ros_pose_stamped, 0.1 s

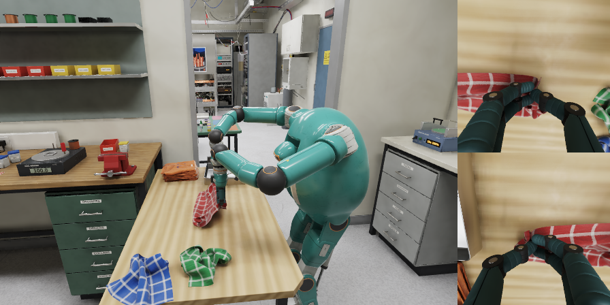R 463 -127 100, 1 0 -100, -5 100 0, 0, tips 0 -4 141, 12 5 144, -12 6 144. L 459 104 98, 0 -1 -100, 3 100 -1, 0, tips 0 3 141, 12 -7 144, -12 -6 144. Base. Camera 526 1110 668, -10 -94 -32, -99 11 -2
right_pose: {position: {x: 0.4635, y: -0.1268, z: 0.1004}, orientation: {x: -0.023, y: 1.000, z: 0.001, w: 0.003}}
right_gripper: {position: 0.0000}
right_thumb: {thumb_x: 0.0000, thumb_y: -0.0037, thumb_z: 0.1412}
right_index: {index_x: 0.0115, index_y: 0.0052, index_z: 0.1437}
right_middle: {middle_x: -0.0115, middle_y: 0.0056, middle_z: 0.1441}
left_pose: {position: {x: 0.4590, y: 0.1043, z: 0.0977}, orientation: {x: -0.015, y: -1.000, z: 0.005, w: 0.002}}
left_gripper: {position: 0.0000}
left_thumb: {thumb_x: 0.0000, thumb_y: 0.0031, thumb_z: 0.1406}
left_index: {index_x: 0.0115, index_y: -0.0073, index_z: 0.1444}
left_middle: {middle_x: -0.0115, middle_y: -0.0063, middle_z: 0.1442}
base: {forward: 0.0000, left: 0.0000, turn_left: 0.000}

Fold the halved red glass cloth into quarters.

right_pose: {position: {x: 0.4644, y: -0.1264, z: 0.1021}, orientation: {x: -0.020, y: 1.000, z: 0.002, w: -0.002}}
right_thumb: {thumb_x: 0.0000, thumb_y: 0.0171, thumb_z: 0.1280}
right_index: {index_x: 0.0115, index_y: -0.0126, index_z: 0.1345}
right_middle: {middle_x: -0.0115, middle_y: -0.0111, middle_z: 0.1348}
left_pose: {position: {x: 0.4600, y: 0.1043, z: 0.0997}, orientation: {x: -0.015, y: -1.000, z: 0.005, w: 0.002}}
left_thumb: {thumb_x: 0.0000, thumb_y: -0.0154, thumb_z: 0.1292}
left_index: {index_x: 0.0115, index_y: 0.0115, index_z: 0.1350}
left_middle: {middle_x: -0.0115, middle_y: 0.0109, middle_z: 0.1347}
